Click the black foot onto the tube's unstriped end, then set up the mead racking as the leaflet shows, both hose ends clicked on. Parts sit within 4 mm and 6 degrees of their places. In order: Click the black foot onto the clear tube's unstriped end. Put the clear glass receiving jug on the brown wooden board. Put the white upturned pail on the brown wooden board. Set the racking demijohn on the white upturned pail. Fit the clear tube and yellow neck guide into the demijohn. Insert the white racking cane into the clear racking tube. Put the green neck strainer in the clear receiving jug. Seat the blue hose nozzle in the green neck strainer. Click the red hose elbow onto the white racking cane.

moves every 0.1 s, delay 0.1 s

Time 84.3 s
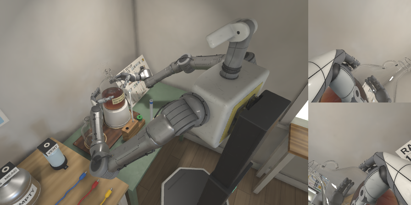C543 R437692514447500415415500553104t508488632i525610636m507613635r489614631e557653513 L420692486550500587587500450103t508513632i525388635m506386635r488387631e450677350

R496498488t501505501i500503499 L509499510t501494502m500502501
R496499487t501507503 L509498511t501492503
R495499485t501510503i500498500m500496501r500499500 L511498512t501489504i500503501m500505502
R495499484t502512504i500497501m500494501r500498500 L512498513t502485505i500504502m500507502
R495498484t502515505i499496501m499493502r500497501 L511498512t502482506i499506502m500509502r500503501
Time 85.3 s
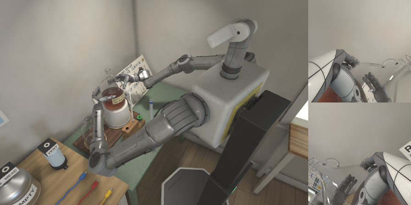C543 R435692511447501415415500553104t507480629i525616633m506618634r488616630e556653513 L421692489549501587587500451103t507522628i525384633m507382634r488384630e448676352

R496491486t504529509m500486503r501494502 L512491510t504468509m500515502
R496488486t504531509i500490503m500485503r501493502 L512488510t505466509i498511503
R497485485t504532509i500490503m500484503 L512485510t505464510m500516503r501507502
R498482484t504532509i501489503m501484502r501493501 L512482509t505462510i500512504m501517503
R498481483m502483503 L513481508t505461510m502517503
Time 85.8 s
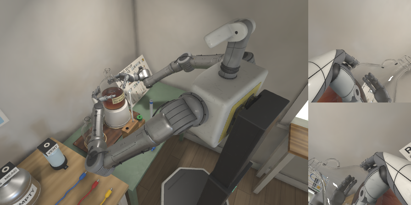C543 R435691512446502416416500554104t507479628i524615634m504617635r488615631e558651515 L421691490548501588588500452103t507522628i523385634m505383634r488385631e446673351

Ri501489504r502493501 L513484507m503518502
Ri501488504m503482503 Li501513504r502507501
R496492484m503482502 Lt505461510m503519502
Ri502488503m504481502 Li502514504m503520502
Rt505534509 Lm503521502
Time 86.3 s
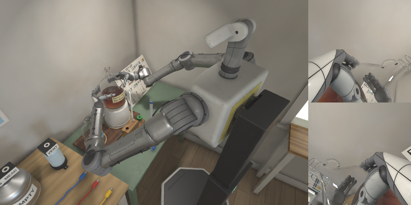C543 R435688512446502416416500554104t507478628i524614634m505616635r489613631e559649517 L422688489548501588588500452103t507522628i524385634m505384635r488386631e445670350

Ri501488503m504481502 Li501515504
Rm503481502 Lt506460510i501515504m502522502
R498494483498498502500t505536510m503480502 L512493508501502500500i501516504r501507502
R499498482498498503500i501488503r500495502 L513496508501502501500m502523502
R499501483t505537510i500487504m503480502 L512499508m502524502
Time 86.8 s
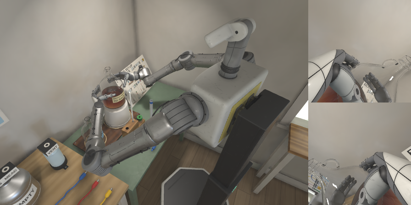C543 R435688512446501416416500554104t507477628i525613634m506615635r490613631e559650517 L422689489548501588588500452103t507522628i525385634m506384635r489386631e445670350

R498500483t505538510i500486504m503479502r499495502 L511499508i501517504
R497500484i500485504 L511500508t506460510m502524501r500508501
R497500484t505538510 L512500509i500517504m502525501
R497500484t505539510m502478502r499495501 L512499509
L511499509t505461511m501526502
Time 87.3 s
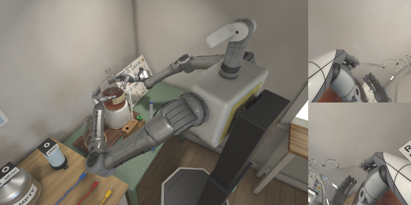C543 R435692511446500416416500554104t507478628i526613635m507615635r490613632e558653514 L422692489548502588588501452103t507523627i526386634m507385635r490387631e448674351

Li499518505r499507502
Rt506540510i498485504
R497499485m501477501r498495501 Lm500527502
R500499489t506541510 L509498505t505460511i498518505
R502499493i497485503m501476501 L506498500m500527501r498507502
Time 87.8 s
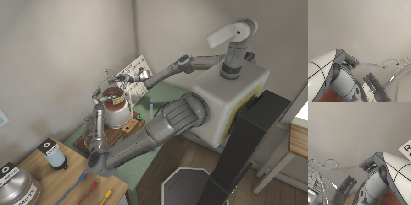C543 R435692511446500416416500554104t507478628i526613635m507614635r489613631e557653513 L422692489548501588588500452103t507523627i526387635m508385635r490387631e448674351

R504499498 L504498496501502501500
R507499502m500476501r499496501 L502498493i498517504m499527500r499505501
R509499504t506539509 L501498491
R509498506i498491502m499482500r500502500 L499498490i498512503m499521500r500501500
R510498509i499494501m499485500r501504499 L497498489t504472506i498509502m499518500r500496499
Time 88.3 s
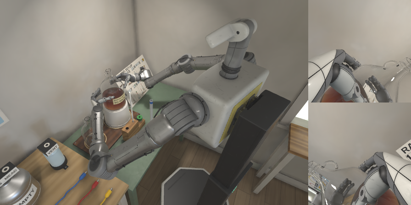C543 R437692514447499415415499553103t508487632i524606637m508607636r487609632e557654513 L420692485549501587587501451102t508512632i525394637m507394636r488393633e450676348

R510497511t504526504i499498500m499489500e497500498 L495497487t503478504i499505501m499513500r501494499
R508494510t503518502i500504499m499498500e497497500 L496494489t502487502i499500500m499507500
R506492508t501505500i501514497m499514500e499496501 L496492492t500499500i501489497m500492500
R505494504t499492499i502515496m499517499e499498500 L498493495t498515498i501486497m500482500e498496499
Rt497479497m500514499 Lt497520496m500482499e498499502
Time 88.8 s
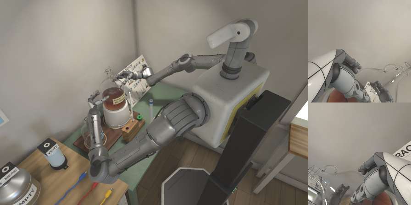C543 R441690520448499415415499552068t513516637i523601638m507599636r488613631e559652515 L418690479549501587587501451069t512488637i523399638m506407636r489387632e451676344

Rt497478496m500507499 Lt498517496i501492498m500488499
Rt498484497
Rt499492498
R502498499 L501499500
R503493499 L501494499t500501500
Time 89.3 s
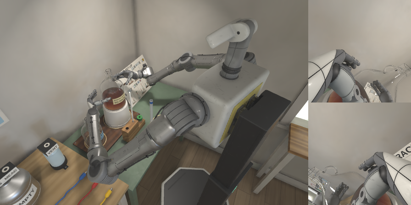C543 R441690520448499415415499552103t509491633i524607636m507613635r488613631e559651516 L417690479549501587587501451103t509509633i525388635m506388636r489387632e450676343

R503484500 L501485498
R504487501 L501488499
R504503498 L503504501500500499500
R503512497500500499500 L504512503
L502508502
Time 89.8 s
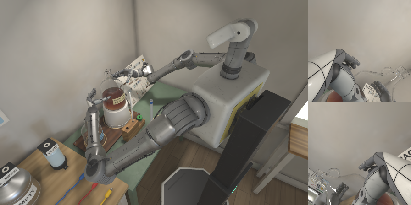C543 R442687520448499415415499552104t509490633i524607636m507613635r488613631e561649518 L417687478549500587587501451103t509510633i525388635m506388636r489387632e449674343

R502500499
hold
hold
hold
R499501493 L506501506
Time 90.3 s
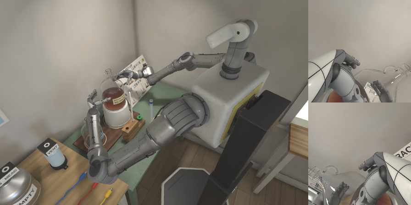C543 R442690520448500415415500552104t509490633i524607636m507613635r488613631e560651517 L417690479549500587587500451103t509510633i525388635m506388636r489387632e450676344

R495504487501501500500 L509504512
R494504485 L510503514
R495502488 L509502512500500500500
R497500489 L508500510
R498499491 L507499508
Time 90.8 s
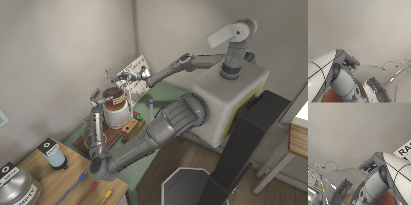C543 R439692515447500415415499553104t509490633i524607636m507613635r488613631e559652515 L421692484550500587587500450103t509510633i525388635m506388636r489387632e450677348

R498498491i500505498 L507498508
R497499489i500505499 L507498509t501496501
R496499488t501504501 L508498510t501494502
R496499487t501506502 L510498511t501491503
R495499486t501509503m500496501 L511498513t502488504i500503501m500505501
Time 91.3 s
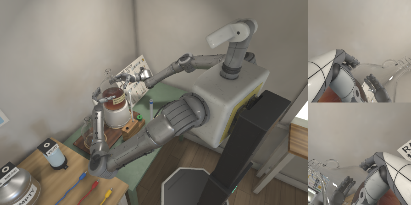C543 R437692512446501416416499553104t508483631i525615634m507616634r488614631e558652515 L422692487549500587587500451103t508518630i525385634m506384635r489386631e449676350

R495499485499499500500t502512504i500498501 L512499514t502485505
R496498485t502515505i500497501m500493502 Lt502481507i499506502m500508502
Rt502518506i500495502m499492502 Lt503478507m500510502r499504501
Rt503521507i500494502m499490503r500496501 L511498510t503475508i499508503m500511502r499505501
Rt503523507i500493503m499489503r500495502 Lt504473508i499509503m500512502
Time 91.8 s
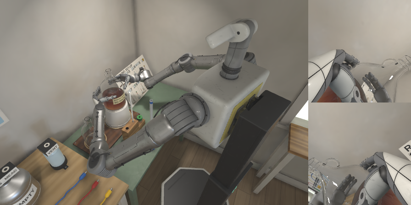C543 R436692511446501416416500554104t507480629i525617633m507618634r488616630e558652515 L423692489549501587587500451103t507522628i526383633m507382634r489384631e448675351

Rt503525508i500492503m500488503 Lt504470509m500513503r499506501
R497495487t504527508m500487503r501494502 L511495510t504468509i498510503m500514503
R496492487t504529508i499491503m499486503 L511492510t505465509i498510503m500515503r499506502
R496489486t504530508i499491503m499485502r501493502 L512489510t505463510i499511504r500506502
R497486486t505533508i500490503m500484502 L512486510t505461510m501516503r500506502
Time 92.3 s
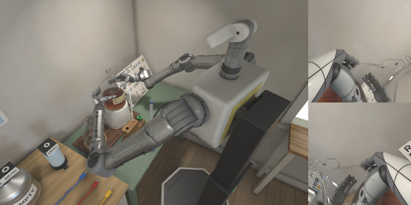C543 R436691511446502416416500554104t508480629i525616634m506618634r488615631e559652515 L422691489549501587587500451103t507522628i525385634m506383634r488385630e447674351

R498484485t505534509m501483503r501493502 L512484509t506461510i500512504m501517503r501507502
R498482484t505535509i501489504m502483503 L512483508i500513504m502518503
Ri501488504m502482503r501492501 L511485507t505461510i501514505m503520503r502508502
Ri501487504m503481503 L511488508i501515505m503520503r502508502
Rt505536509m503481502 Lm503521503r502508502
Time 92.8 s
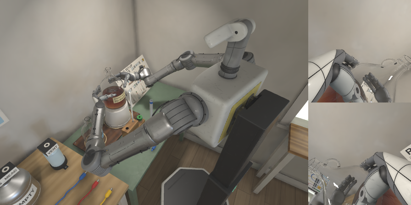C543 R436688511446502416416500554104t507480629i524615634m505617635r488614631e561650518 L423689489549501587587500451103t507521628i523384634m505383634r487385631e444670350

Ri502488504m503480502 Li501515504m503521502r502508502
R496492485i502487504 L510491510i501516504m503522502
R495494484499498502500m503480502r501493502 L509492509t506460510m503523502
R493496484499498503500m503479502r501493502 L507495509502502501500i501516504r502508502
R494499484 L508497509i501517505m503524502
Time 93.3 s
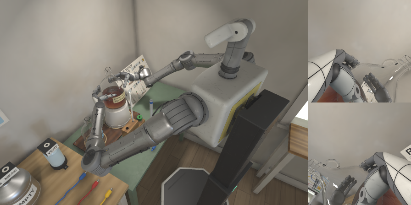C543 R436689512446502416416500554104t507478628i525613635m506615635r489613631e560650517 L422689489548501588588500452103t507522628i525385634m506384635r489386631e445670350

R495500484t505538510i501487504 L509499509
R497500484499498502500m502479502 L511500509m502525502
R498500484t505539510m502478502 L512500509i500517505r501508501
Ri500488503 Lt506458510i499518505m501525502r500508501
Rr500494501 L511499509m501526502
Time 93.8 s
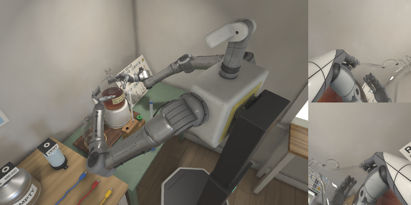C543 R435691511445500416416499555104t507478628i526613635m507615635r490613631e557653514 L421692489548501588588501452103t507522628i526386634m508384635r490386631e448675351

Ri499487504m501477502
R497499484t505539510r499494502 Lm500527501r499508502
Ri498487503r499495502 Li498519504
Rt506540510 Lt506457510m500528501
R500499489m501476502r498494501 L509499504t506458510i497519505r499508502
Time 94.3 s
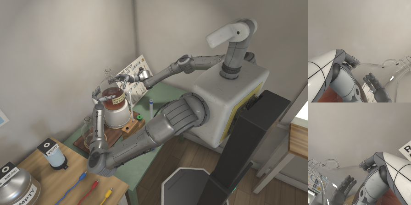C543 R435692511445500416416499555104t507479628i526613635m507615635r490613632e557653513 L421692489548501588588500452103t507523628i526386634m508385635r490387631e448675351

R503499493i498486504m500475501 L507499500m500529501r498508502
R505499498 L504499496i497520505
R507499502i498485504m500474501 L501498492501501501500m499529501
R508498504 L500498491t505463508e505505499
R509498506t505533507i498489503r500498501 L499498491r500502500
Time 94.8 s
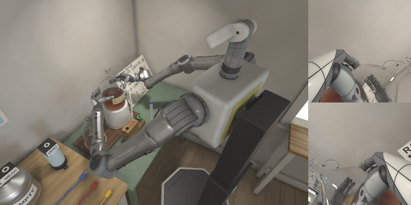C543 R436692513447500415415499553104t508485631i525610636m507611636r488610632e557654513 L420692486549501587587501451103t508515631i525392636m508391636r488392633e450677349

R510498509t504529506r500501500 L497498489t504471505i499510502m499519499r501496499
R511497511t504524504i499495501m500485500r501504499 L496497487t504475504i499506501m499514499r501493499
R509494510t503517503i500501500m499491500r501505499 L496494489t502486502i500498500m499506500r501494499
R507492508t501504500i501511497m499507500e498494502 L496492492t500497500i501486497m500490500
R505494504t498488498i501513496m499518499e498495501 L498494495t498514498i502484496m500481500r500499499
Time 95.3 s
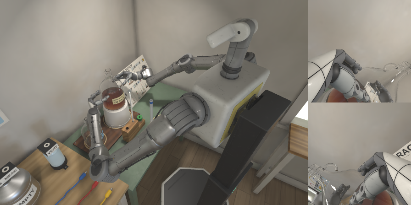C543 R440691519447500415415498553066t512513638i523599638m507592636r489612632e559653514 L417691480549501587587502451062t512486638i523405639m506410636r489388632e451677345

Rt497479496m500518499e497500499 Lt497522496i501488497m500481499
R503498500t497480496i501508498m500512499 Lt497520496m500488499
Lt498512497
Lm500498500
hold
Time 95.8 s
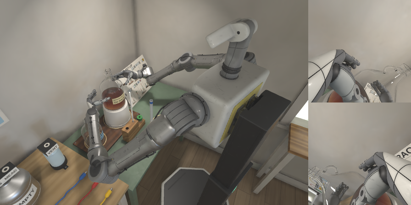C543 R441690520447500415415498553103t509492634i525610636m506612635r489613632e559651516 L416690479549500587587501451103t509508634i525388635m506388635r489387631e451676344

Lt500501500
Rt500499500
R503498498
hold
hold
hold
